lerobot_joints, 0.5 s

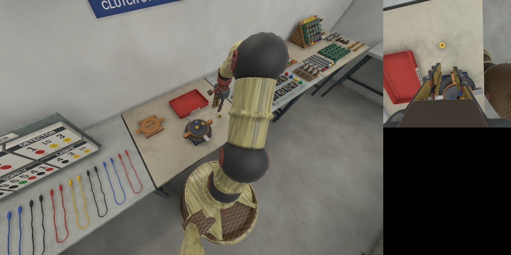R joints 39 6 30 97 0 46 59, 437 -334 178, 0 0 -100, -99 14 0, 33. Torso joints 253. Camera 34 148 880, 44 -29 -85, -55 -83 0
{"j1.pos": 39.4, "j2.pos": 6.5, "j3.pos": 30.0, "j4.pos": 96.8, "j5.pos": -0.2, "j6.pos": 46.3, "j7.pos": 58.8, "grip.pos": 25, "t1.pos": 252.7}

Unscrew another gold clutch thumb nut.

{"j1.pos": 28.9, "j2.pos": -4.4, "j3.pos": 32.6, "j4.pos": 109.0, "j5.pos": 0.0, "j6.pos": 42.7, "j7.pos": 117.7, "grip.pos": 25, "t1.pos": 252.7}
